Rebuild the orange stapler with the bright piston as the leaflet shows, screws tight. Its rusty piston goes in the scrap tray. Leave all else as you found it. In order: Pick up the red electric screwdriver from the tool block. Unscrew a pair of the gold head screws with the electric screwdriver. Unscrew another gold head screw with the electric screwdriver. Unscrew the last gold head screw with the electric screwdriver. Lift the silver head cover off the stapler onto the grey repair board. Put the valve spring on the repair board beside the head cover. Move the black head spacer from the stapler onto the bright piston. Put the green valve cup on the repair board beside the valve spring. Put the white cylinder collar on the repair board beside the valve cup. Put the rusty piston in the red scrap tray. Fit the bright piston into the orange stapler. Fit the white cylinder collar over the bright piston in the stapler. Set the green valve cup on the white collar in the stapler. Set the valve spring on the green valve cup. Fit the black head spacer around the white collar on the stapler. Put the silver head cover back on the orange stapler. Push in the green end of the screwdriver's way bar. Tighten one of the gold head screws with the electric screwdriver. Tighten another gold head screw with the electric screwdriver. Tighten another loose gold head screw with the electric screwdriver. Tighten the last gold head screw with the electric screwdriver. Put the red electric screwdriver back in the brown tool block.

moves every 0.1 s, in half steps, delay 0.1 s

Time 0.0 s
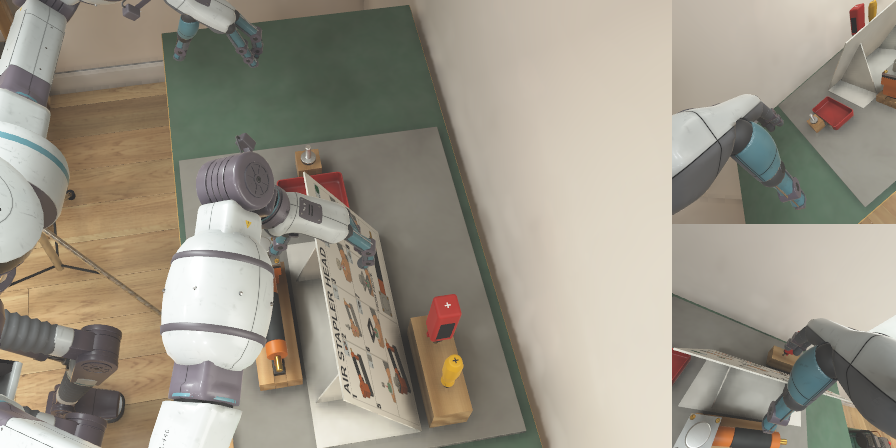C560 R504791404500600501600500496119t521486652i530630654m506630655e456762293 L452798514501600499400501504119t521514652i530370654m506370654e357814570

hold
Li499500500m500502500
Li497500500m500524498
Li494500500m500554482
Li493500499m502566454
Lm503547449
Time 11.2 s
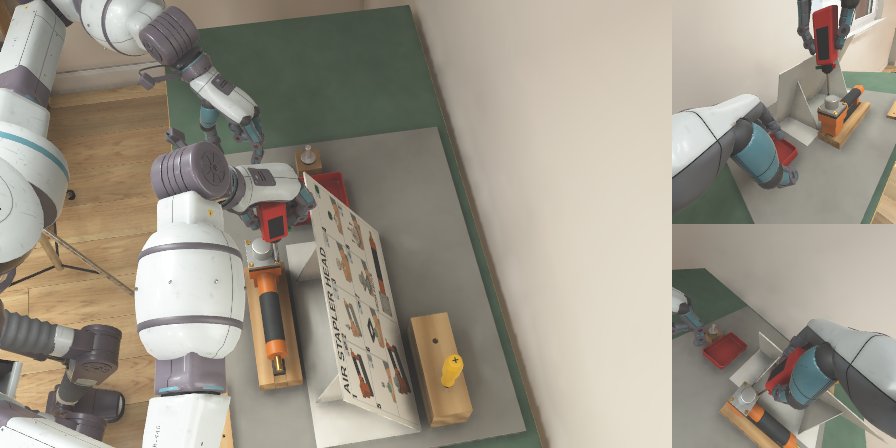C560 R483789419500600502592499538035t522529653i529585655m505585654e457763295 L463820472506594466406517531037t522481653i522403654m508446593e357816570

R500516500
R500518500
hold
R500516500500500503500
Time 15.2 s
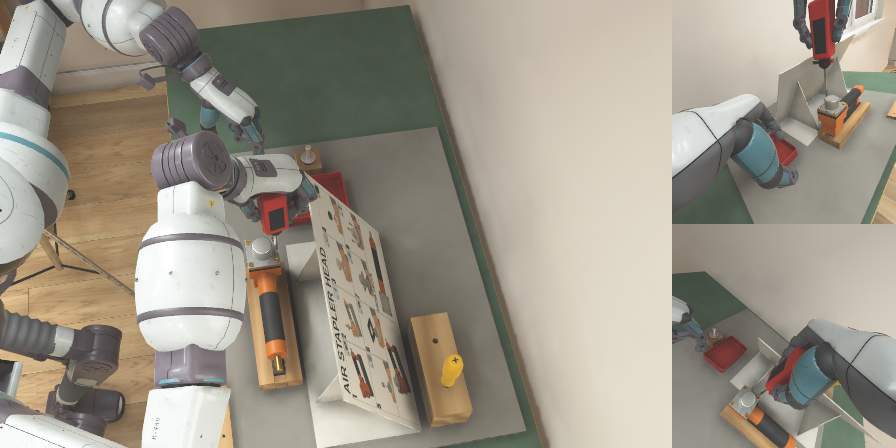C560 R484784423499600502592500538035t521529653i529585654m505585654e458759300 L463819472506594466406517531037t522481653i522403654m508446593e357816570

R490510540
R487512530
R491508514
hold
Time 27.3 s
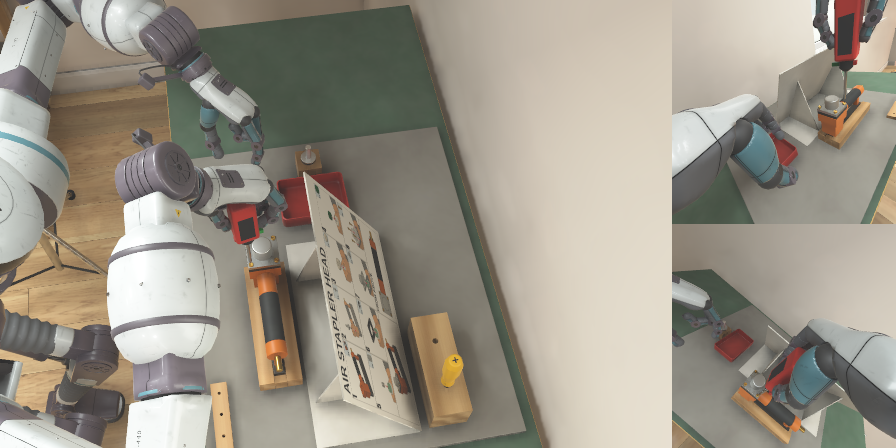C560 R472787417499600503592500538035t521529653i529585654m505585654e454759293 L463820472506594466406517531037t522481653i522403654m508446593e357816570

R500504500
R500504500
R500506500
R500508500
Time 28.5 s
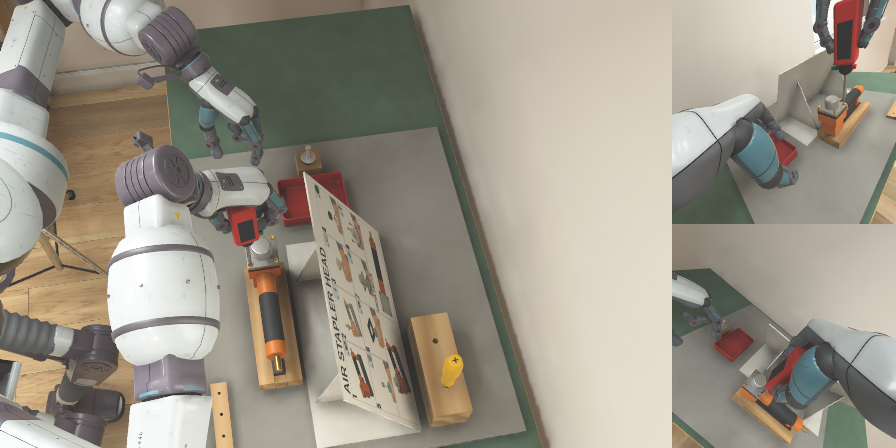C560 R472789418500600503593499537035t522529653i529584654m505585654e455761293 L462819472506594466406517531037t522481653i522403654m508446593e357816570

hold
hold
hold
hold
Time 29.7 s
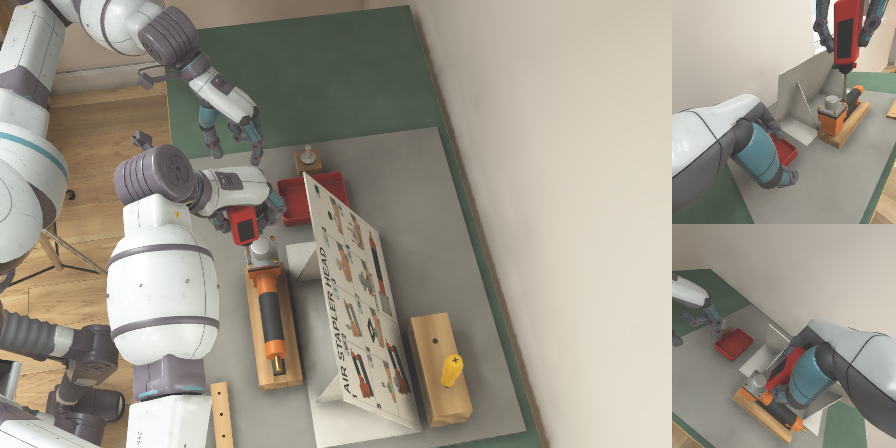C560 R471789418500600503593499537035t522529653i529584654m505585654e455760293 L462819472506594466406517531037t522481653i522403654m508446593e357816570

hold
hold
hold
R503518500
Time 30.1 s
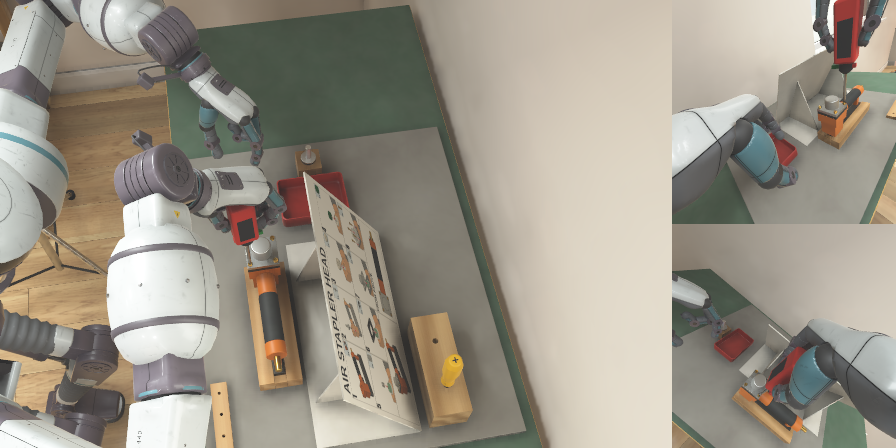C560 R471788418500600503593499537035t522529653i529584654m505585654e455760293 L462819472506594466406517531037t522481653i522403654m508446593e357816570

hold
hold
hold
R502518499
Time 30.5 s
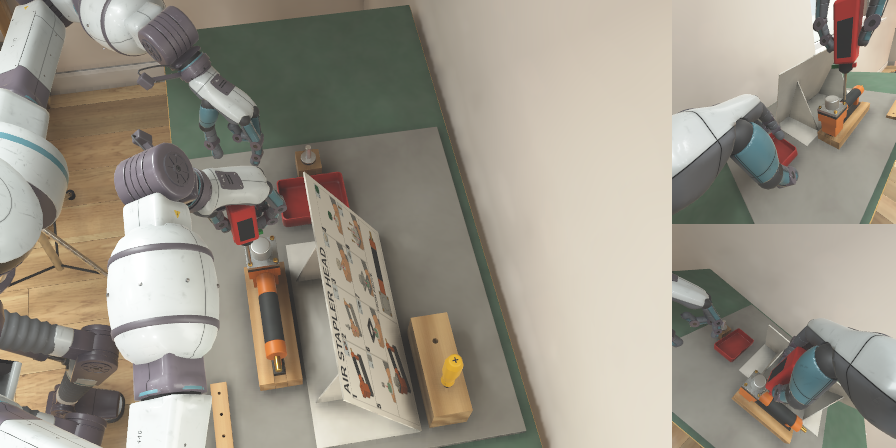C560 R471788418500600503593499537035t522529653i529584654m505585654e455760293 L462819472506594466406517531037t522481653i522403654m508446593e357816570

hold
hold
R503516500
hold
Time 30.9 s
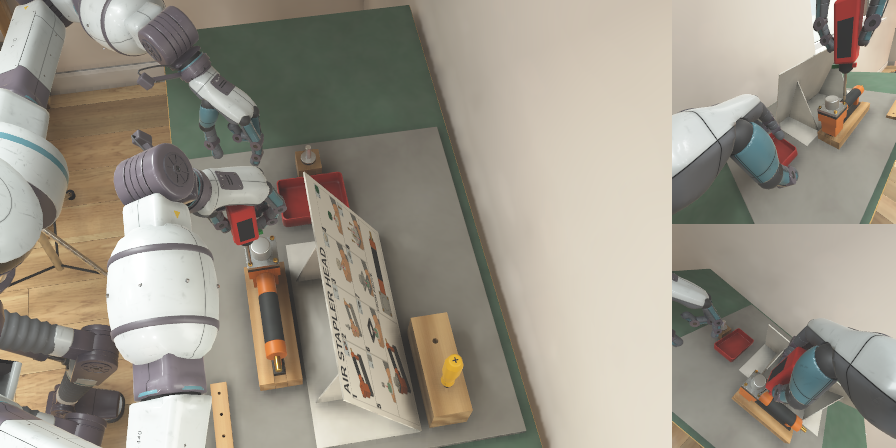C560 R471788418500600503593499537035t522529653i529584654m505585654e455760293 L462819472506594466406517531037t522481653i522403654m508446593e357816570

hold
hold
hold
R502514499
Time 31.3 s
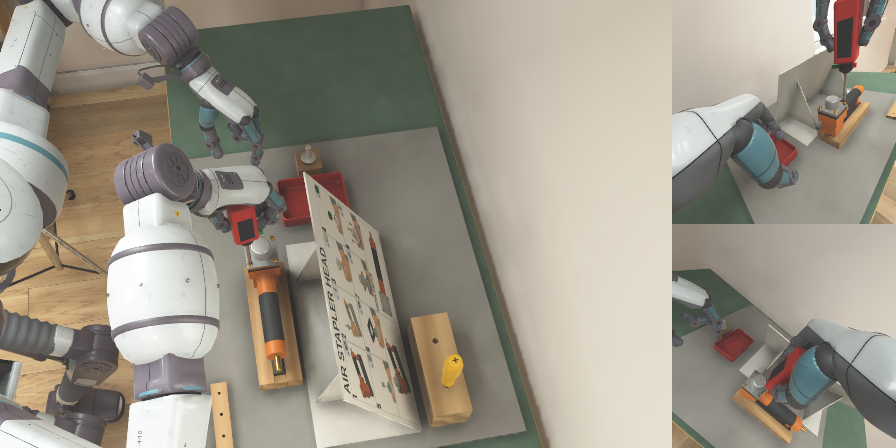C560 R471788418500600503593499537035t522529653i529584654m505585654e455760293 L462819472506594466406517531037t522481653i522403654m508446593e357816570

R503502500
R503490500
R500480500
R499474498
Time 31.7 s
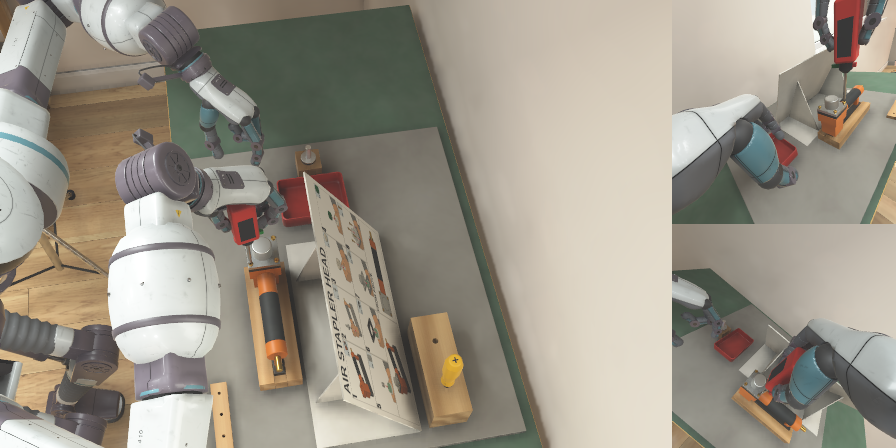C560 R472787418499600502593500537035t521529653i529585654m505585654e455759293 L463820472506594466406517531037t522481653i522403654m508446593e357816570

R497482500
hold
hold
hold
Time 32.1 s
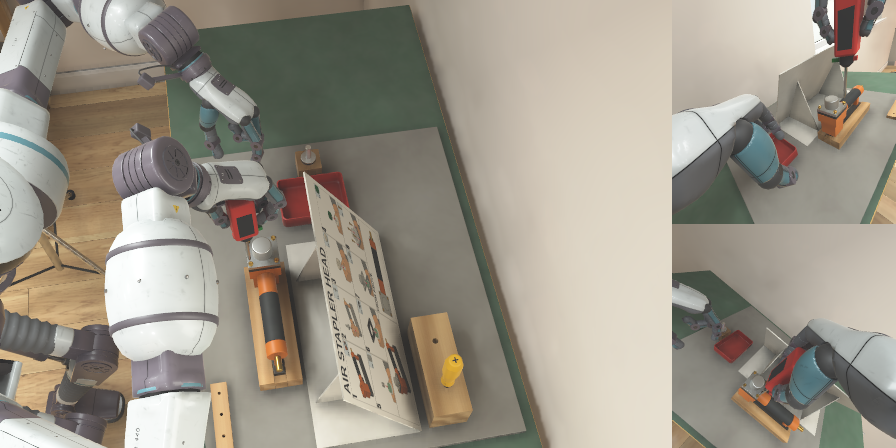C560 R472784418499600503593500537035t521529653i529585654m505585654e454758293 L463820472506594466406517531037t522481653i522403654m508446593e357816570

R501480494 L513484488504496502500t500496500i500503500
R502464486e489486488 L526468475507490502500t500495500
R509468463500498500500e480492470 L538454454511482504500t501484498i502515498m500500497
R515486441500496500500e477514450 L543450435515476506500t500499500i500502500m501500500
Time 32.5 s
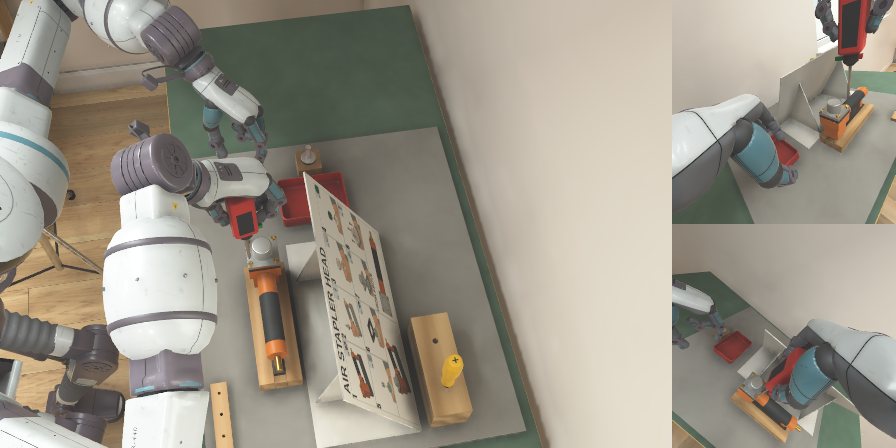C560 R472780416500600502593500538035t522529653i529585654m505585654e452757290 L466815469506595469405515526032t522477653i522406654m508446593e368805570

R521496421500496500500e471528432 L540454420516474505500t500494499i500506499m500500499
R524500412500496500500e465534424 L531464411518472504500t499506501i498494501m500500502
R522502410500494500500e461540422 L518476408516474505500i499496501e628372443
R519508413500494500500e459542426 L508486408516474505500e624376429
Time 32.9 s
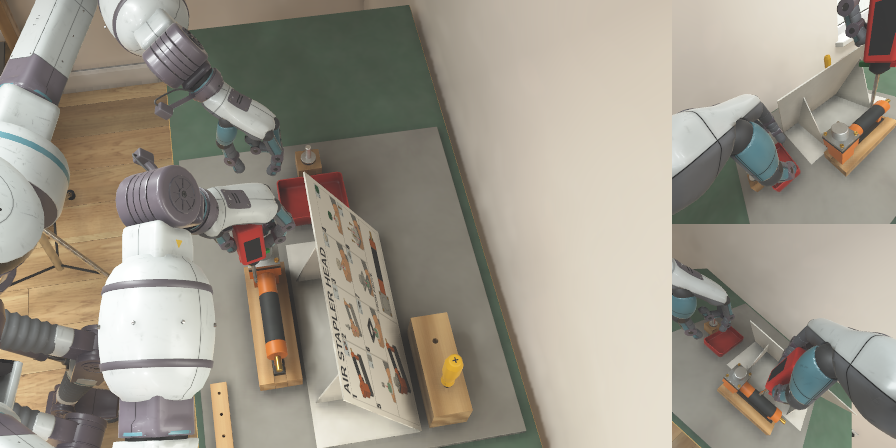C560 R477779399500600502591499541035t521529653i529585654m505585654e445764275 L474806452506598482401508508026t522474653i522409654m509446592e395776563

R520518414500494500500e456544428 L506494408516476505500i500499500e618376413
R524526412500494500500e451548429 L506498408516476505500t500501500e609376399
R524536409500494500500e448552429 L504508412515478506500e600394394
R523544407500494500500e442556431 L502528423512482503500e586424405
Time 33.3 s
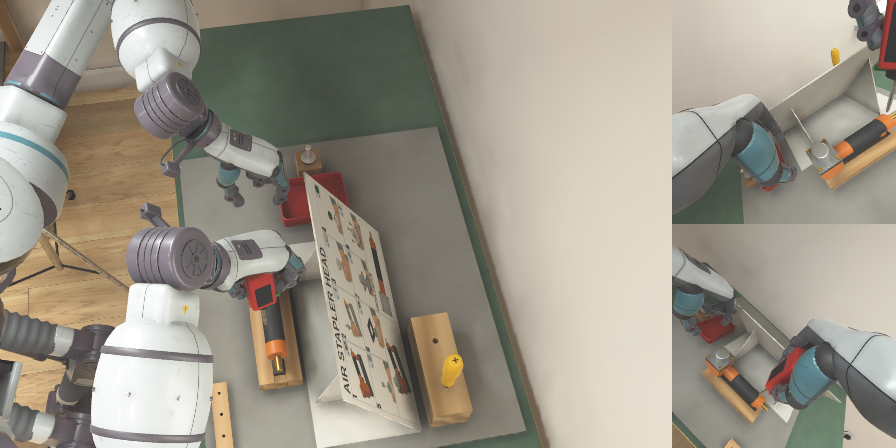C560 R482784380500600502589499545035t521529653i529585654m505585654e435775259 L476805434504600493400503491030t521477653i522407655m509446593e418752543

R522550410499494498500e440556435 L502544443508488501500e569456422
R521550419497494500500e441552442 L500546470504494502500e543484455
R518546428e447542453 L499536488e523500480
R513534448500498500500e456532465 L499520498e510504493
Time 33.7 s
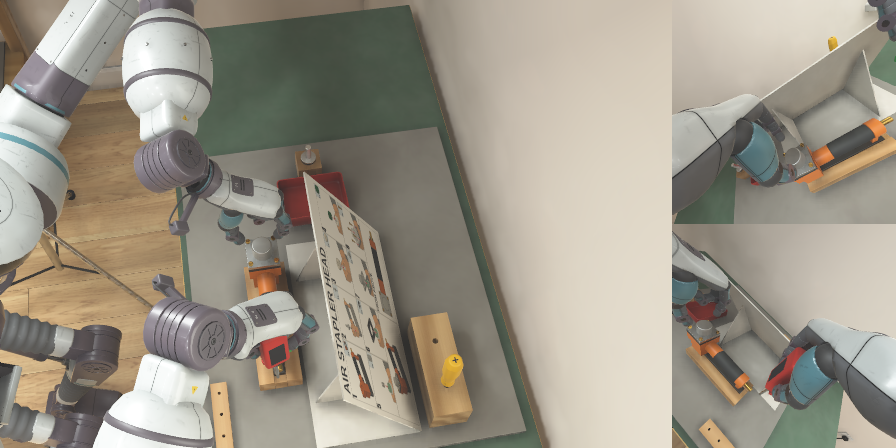C560 R487795361500600502587499549035t521529653i529585654m505585654e422786247 L476813423502600499401502483030t521477653i522407655m509446593e429746531

R507520467500498500500 L498506501500500500500e503502500
R502508483
hold
R500498500499500498500 L501500502
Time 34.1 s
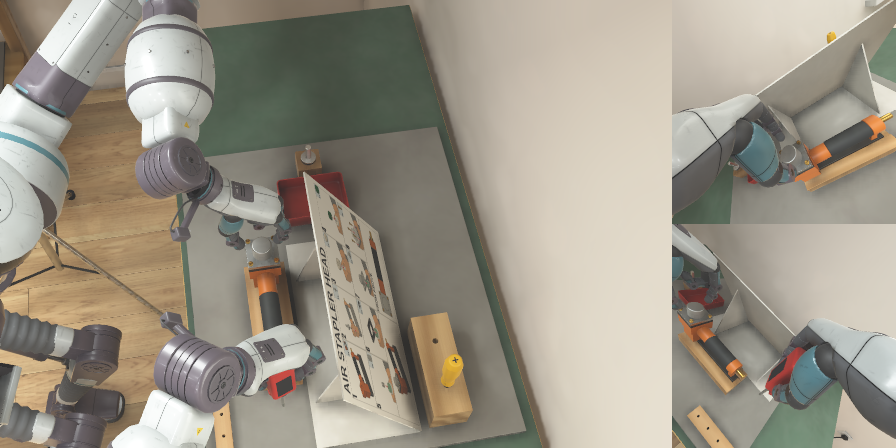C560 R488799354500600502587499550035t521529653i529585654m505585654e418788244 L476815423502600499401502483030t521477653i522407655m509446593e429746531

hold
hold
R501498502
R504498502 L503500500 B499500500
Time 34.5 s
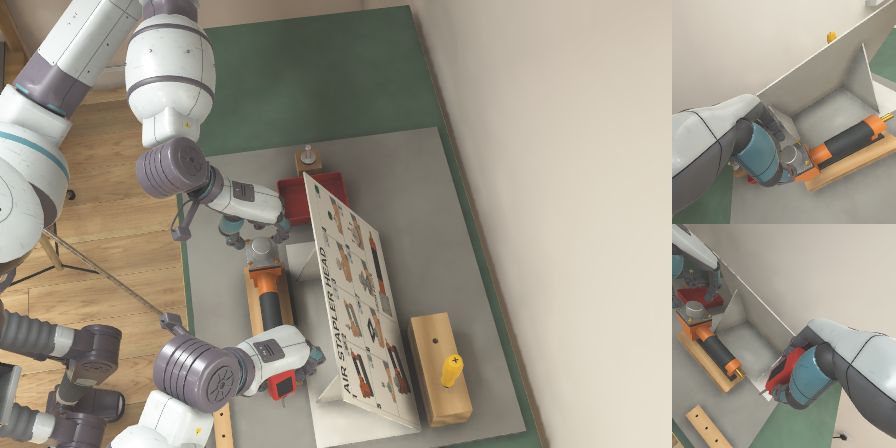C560 R488799354501600501587499550035t521529653i529585654m505585654e419788244 L476815423502600499401502483030t521477653i522407655m509446593e429746531

R507498502 L507500502 B497499500
R510496503 L510500503 B494499500
R511496502 L514498502 B492498500
R515496504 L517498502 B491498500
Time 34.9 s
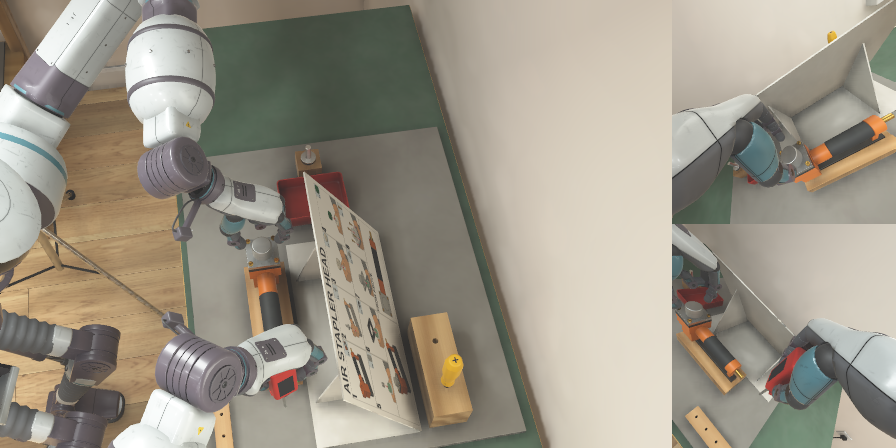C560 R488799355501600501587499550035t521529653i529585654m505585654e418788244 L476815423502600499401501483030t521477653i522407655m509446593e427747531

R521498504 L520500503 B490497500
R526500505 L524500505 B488497500
R528498504 L528500507 B487497500
R526496505 L528500507 B486497500
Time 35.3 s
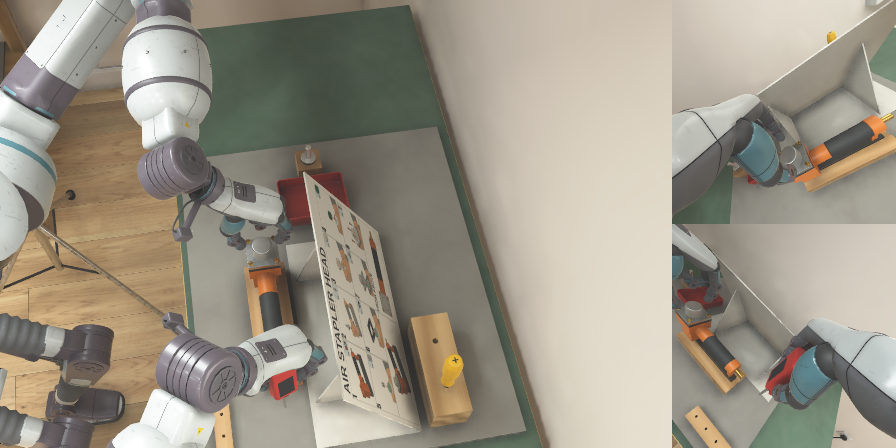C560 R489799354500600501587499550035t521529653i529585654m505585654e416789246 L477815423501600499401501483030t521477653i522407655m509446593e423748530

R528496507 L529500505e507512502 B485497500
R530498507 L531500504e508512501 B484496500
R532498506 L532500506e506508501 B484496500
R531498504 L532498506e504506499 B484496500
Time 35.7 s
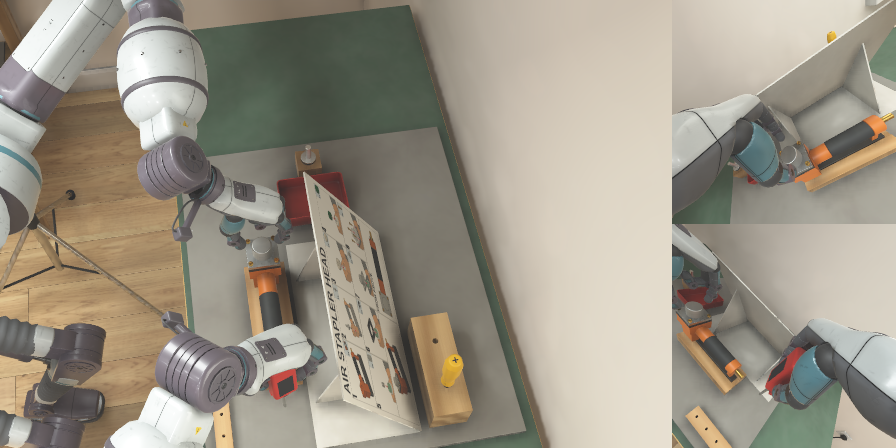C560 R489799355500600501587499550035t521529653i529585654m505585654e414789247 L477815423501600499401501483030t521477653i522407655m509446593e417749529

R529498505 L529500505e504506499 B485496500
R529498505 L529500505e504504499 B485497500
R529498505 L529500505e504504499 B486497500
R525498506 L526500505e504504499 B487497500
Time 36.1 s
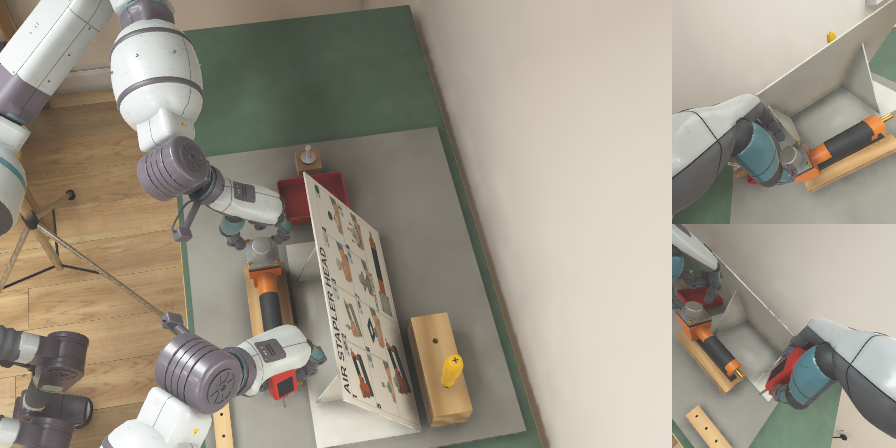C560 R489799355501600501587499550035t521529653i529585654m505585654e411789249 L477815423501600499401501483030t521477653i522407655m509446593e412750527

R524498505 L522500503e504504499 B489497500
R520498503 L520500503e504506499 B490498500
R518498504 L518500504 B492498500
R514498505e502492503 L512500503 B493498500
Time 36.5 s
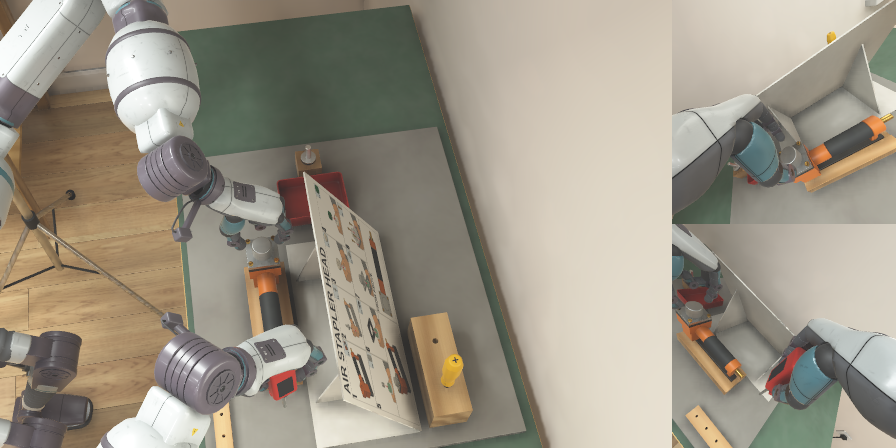C560 R489799354501600501587499550035t521529653i529585654m505585654e409789250 L477815423502600499401501483030t521477653i522407655m509446593e409751526

R510498503e501494502 L508500501 B495499500
L506500501
hold
hold
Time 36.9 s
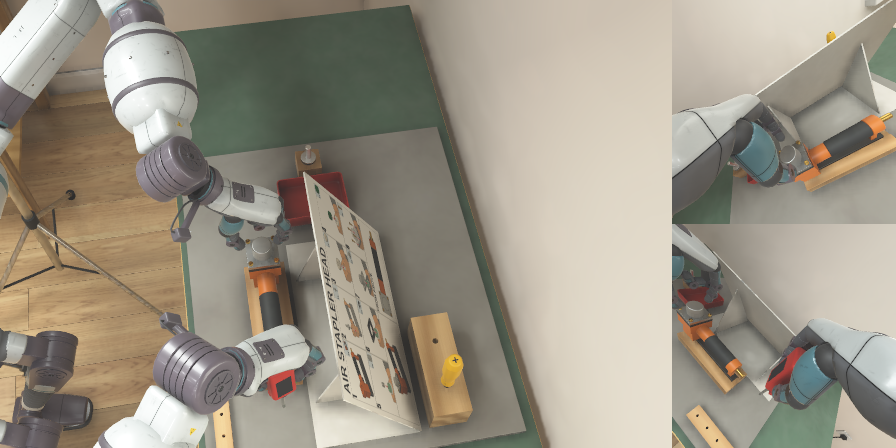C560 R488799355501600501587499550035t521529653i529585654m505585654e408788251 L477815423502600499401502483030t521477653i522407655m509446593e407751526

hold
hold
hold
hold
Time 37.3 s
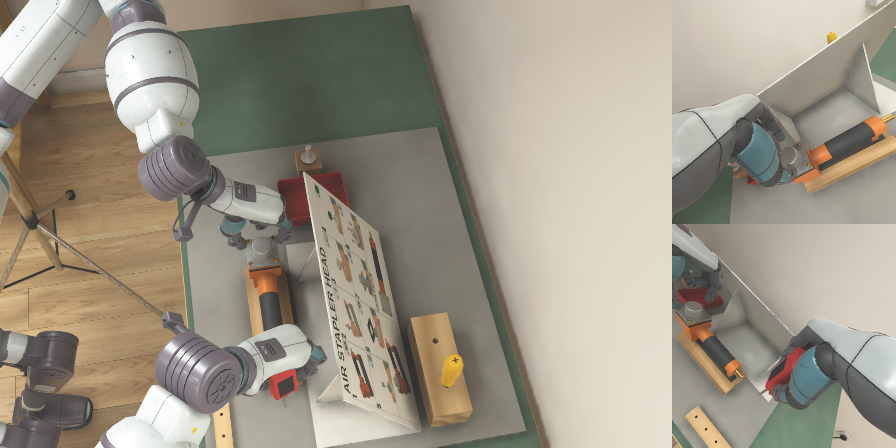C560 R489799355501600501587499550035t521529653i529585654m505585654e408788251 L477815423502600499401502483030t521477653i522407655m509446593e408751526

hold
L500514503
L498526504
L497532502
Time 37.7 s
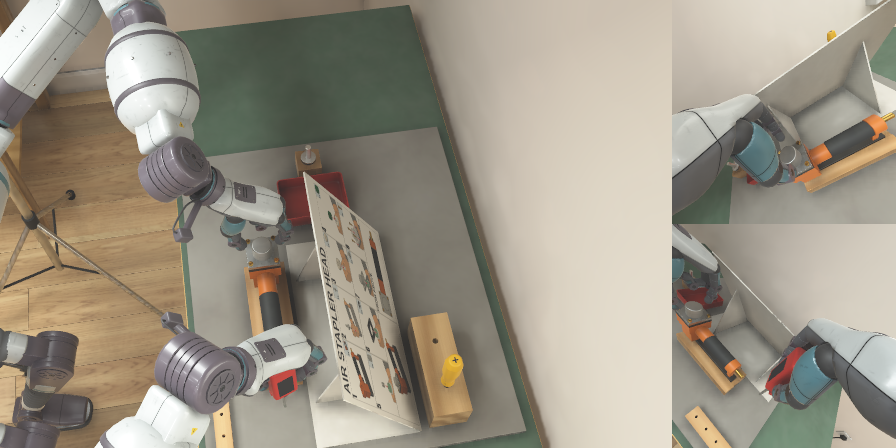C560 R489799355501600501587499550035t521529653i529585654m505585654e408788251 L477818424502600499401502483030t521477653i522407655m509446593e408752526

L498528501
L500516500
hold
L499500498
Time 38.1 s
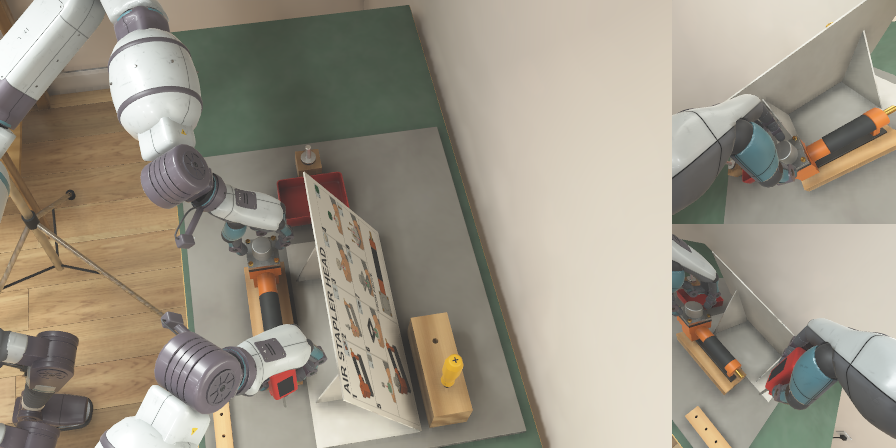C560 R489799355501600501587499550035t521529653i529585654m505585654e408788251 L477822424502600499401502483030t521477653i522407655m509446593e408753526

hold
Lt500498500i500501500
Lt500495500i500505500
Lt500495500
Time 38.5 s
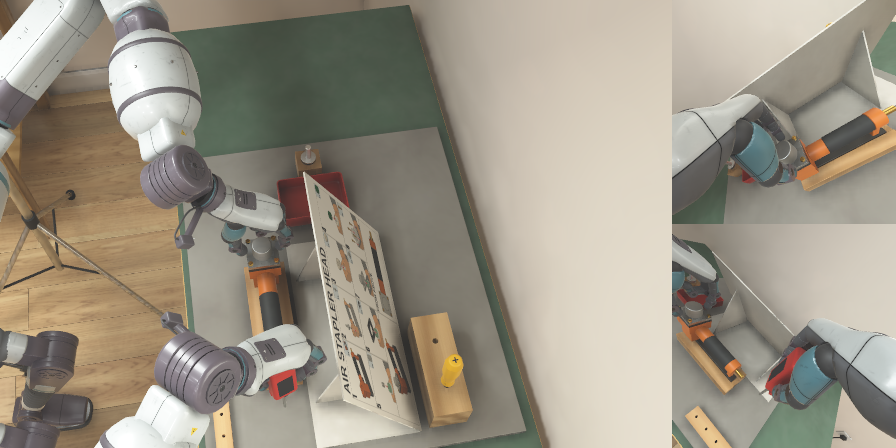C560 R489799355501600501587499550035t521529653i529585654m505585654e408788251 L477822424502600499401502483028t521475653i522408655m509446593e409753526

Lt500495500i500505500
Lt500496500i501505500
Lt500496500i501505500
Lt500496500i501505500
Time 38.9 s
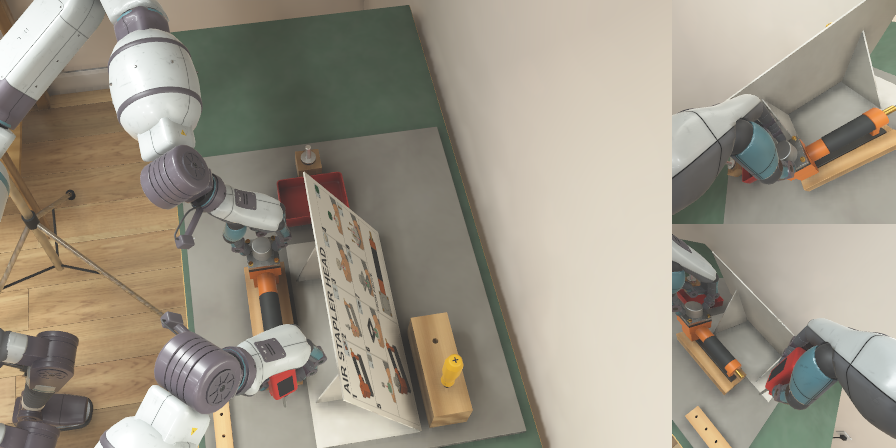C560 R489799355501600501587499550035t521529653i529585654m505585654e408788251 L477822424502600499401502483020t521470653i523414655m509446593e409753526

Lt500501500i499500500
Lt500495499i500505499m500500499
Lt501490498i501510498m500501496
Lt501486497i502514497
L500496500m500500496
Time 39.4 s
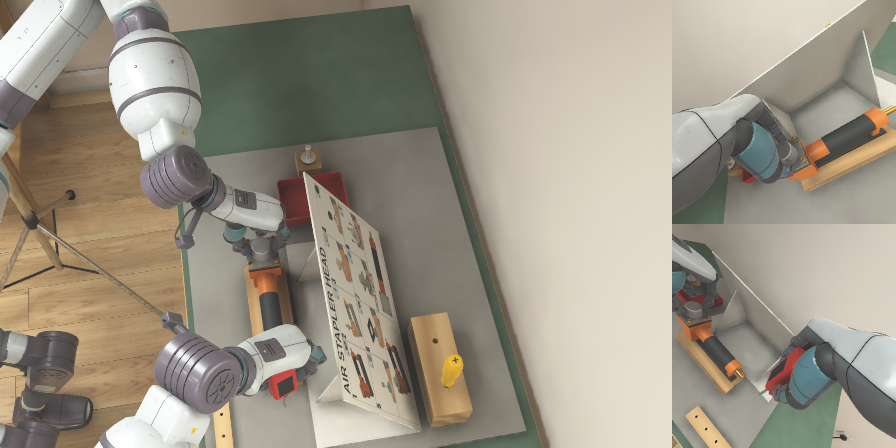C560 R489799355501600501587499550035t521529653i529585654m505585654e408788251 L477822424502600499401502483017t522468653i523416655m509446591e409753526

L500490500t501485497i502514497m500500496
L500488500m500500496
L498488501m500500496
Lm500500496
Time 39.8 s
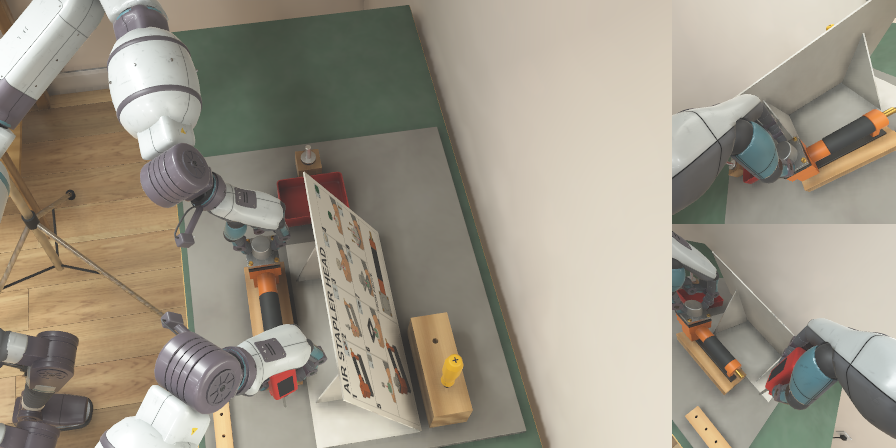C560 R489799355501600501587499550035t521529653i529585654m505585654e408788251 L477820424502600499401502483016t522468653i523416655m509446586e408753526

hold
Lm500500496
hold
hold
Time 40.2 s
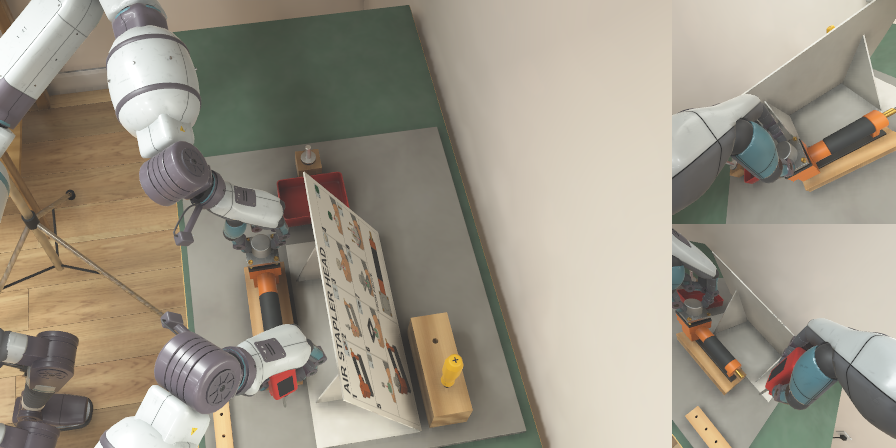C560 R489799355501600501587499550035t521529653i529585654m505585654e408788251 L477820424502600499401502483016t522468653i523416655m509446581e408752526

L500476500m500498498
L500454500e491490502
L497442502
L496444511
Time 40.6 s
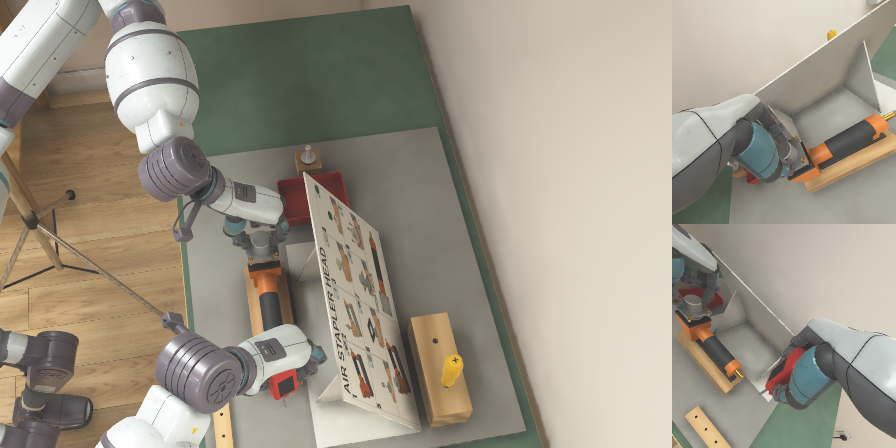C560 R489799355501600501587499550035t521529653i529585654m505585654e408788251 L476813424502600499401502483017t522468653i523416655m509444578e406751527

L489460528
L481482547
L474500568e452532556
L469510579e446546564
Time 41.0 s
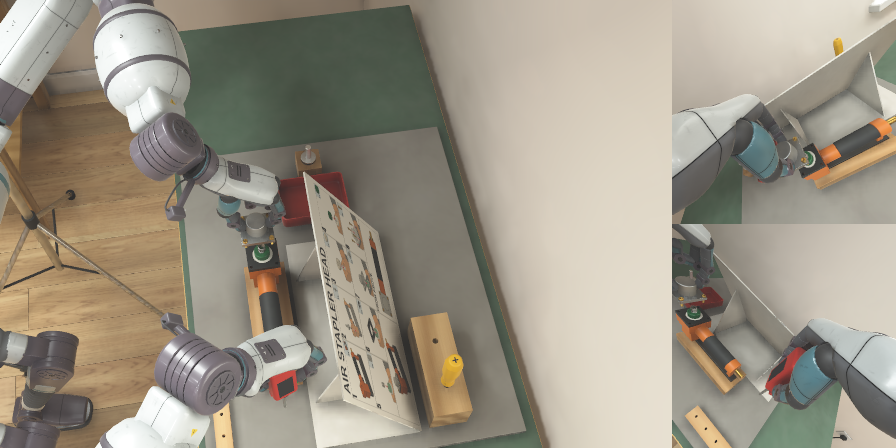C560 R489799354501600501587499550035t521529653i529585654m505585654e408788251 L473807431502600499401502483017t522468653i523416655m509444578e398752534

L474538568e455552557
L482566549
L491588524
L496600505
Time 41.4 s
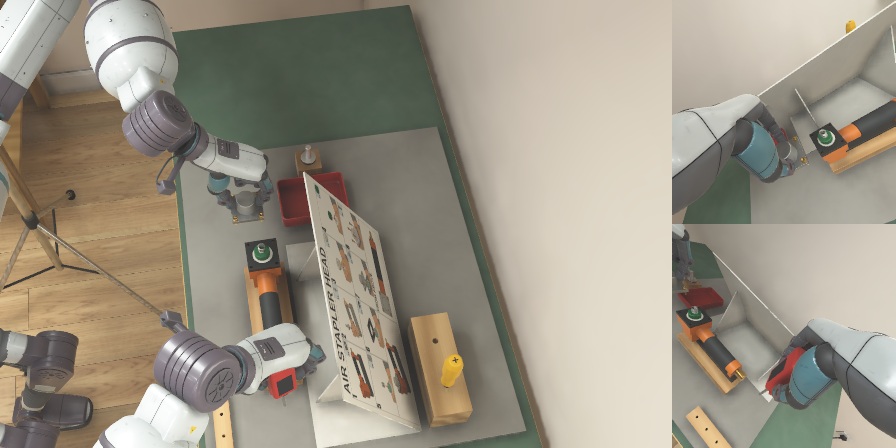C560 R488799355501600501587499550035t521529653i529585654m505585654e408788251 L469815443502600499401502483017t521468653i523416655m509444578e391761543

L499604498e520538503
L500600500e520540503
L498590501e517536502
L498580501
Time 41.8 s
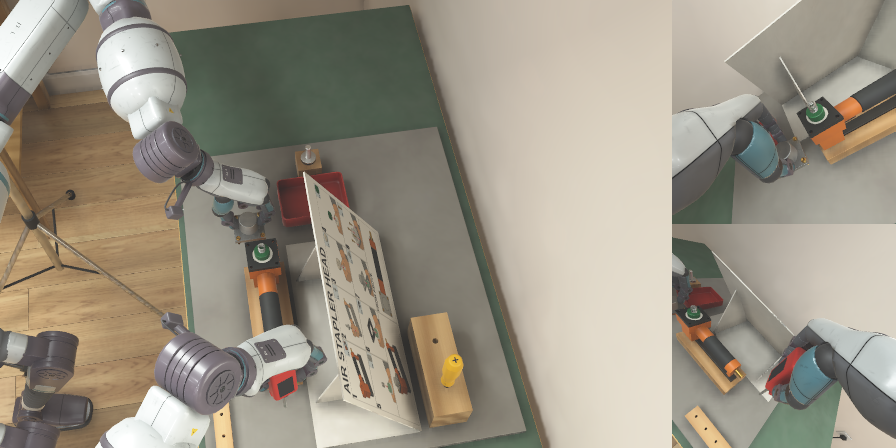C560 R489799355501600501587499550035t521529653i529585654m505585654e408788251 L468839444501600499401501483017t521468653i523416655m509444578e395771544

L497566500
L497552500
L499536498
L500526500
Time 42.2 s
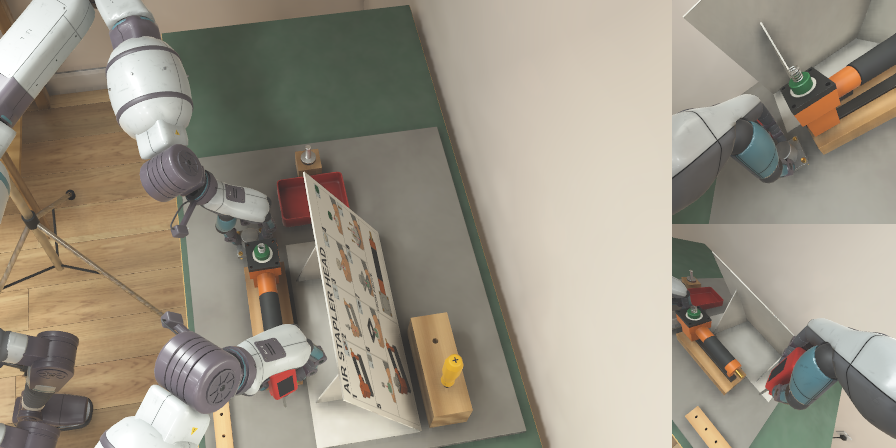C560 R489799355501600501587499550035t521529653i529585654m505585654e408788251 L468851444502600499401502483017t521468653i523416655m509444578e397774544

L500514500
hold
hold
hold
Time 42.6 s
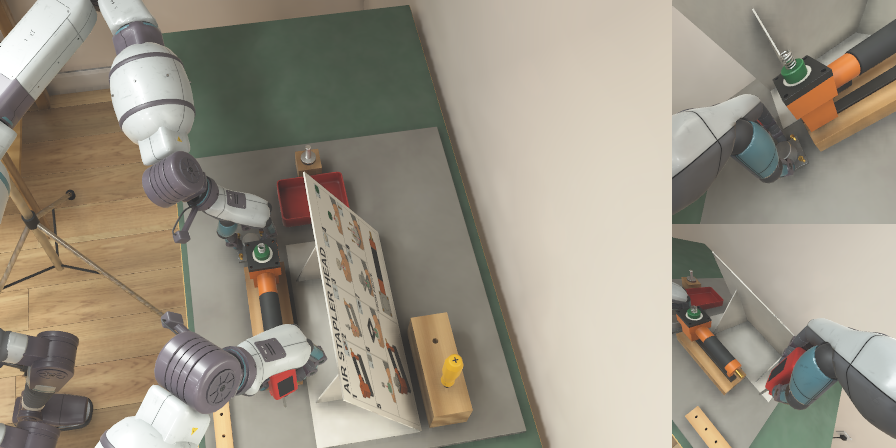C560 R489799355501600501587499550035t521529653i529585654m505585654e408788251 L468855444502600499402502483018t521468653i523416655m509444578e398775544

L498500501t500493499i501507499
Lt500499500i500501500
L500502500t500501500i500499500
hold
Lt500501500i500499500
hold
Lt500505500i499495500m500500501
L500496500t500507499i499494499m500501506
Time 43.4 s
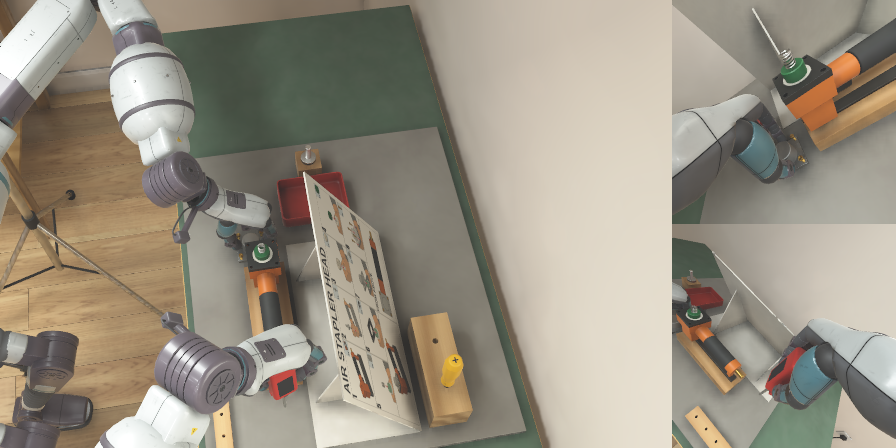C560 R489799355501600501587499550035t521529653i529585654m505585654e408788251 L468855444502600499402502483022t521471654i522413655m509444579e398775544

L500476500t500505499i499496499m500500507
L500450500t500502500i500499500m500500507
L502422493m500500507e490476500
L505406486t500499500m500501506
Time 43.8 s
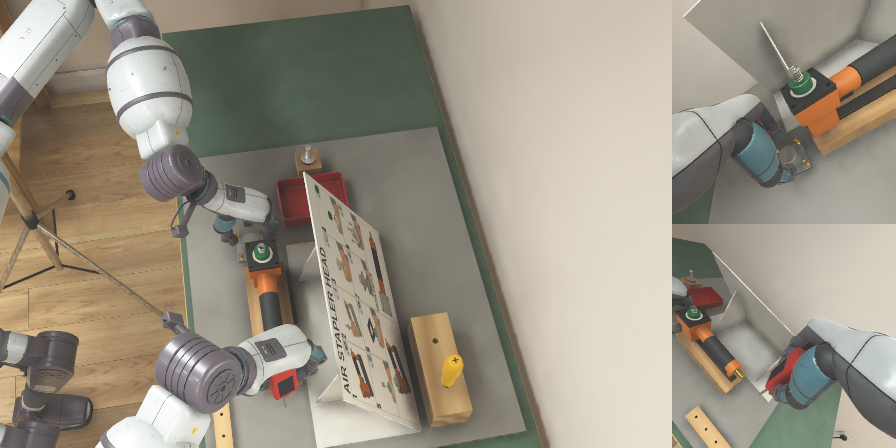C560 R489799355501600501587499550035t521529653i529585654m505585654e408788251 L469846444502600499402502483029t521476653i522409655m509445588e396772544

L507400477m500501505
L511398469m500500502
L519406453m500500502e526444458
L525416441500498500500e539446448
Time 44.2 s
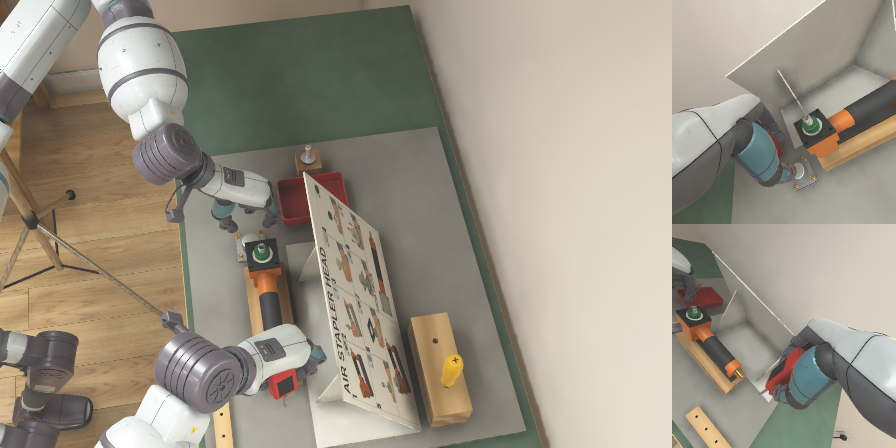C560 R489799355501600501587499550035t521529653i529585654m505585654e408788251 L470827438502600499401502483027t521475653i522409655m509446592e397763541

L524436436
L521454441
L514484459
L509506476
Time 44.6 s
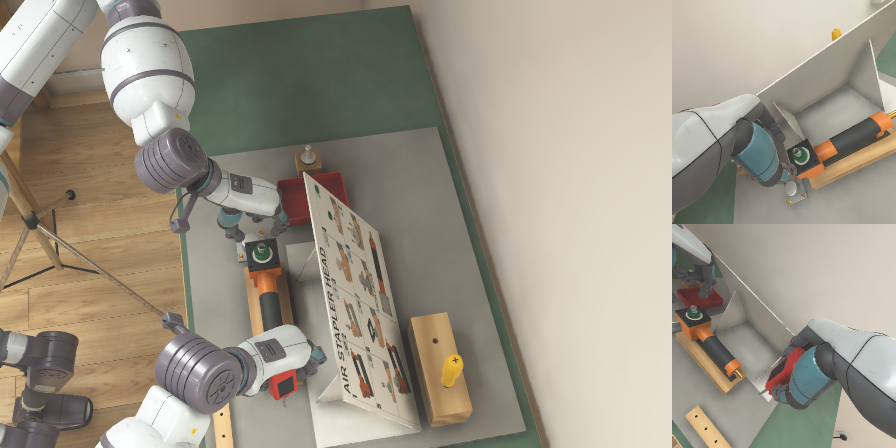C560 R489799354501600501587499550035t521529653i529585654m505585654e408788251 L476814425502600499402502482027t521475653i522409655m509446593e406751527

L504512489
hold
hold
hold
